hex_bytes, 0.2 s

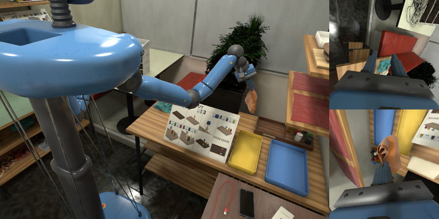R 484 482 935, 57 82 -10, -80 58 15, 3. L -396 645 1283, 27 79 56, 33 -62 71, 40. Base. Camera 915, 1 56 83, 100 -2 0

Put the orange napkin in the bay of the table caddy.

800800800800800800FFF80080080080080080092896454788F
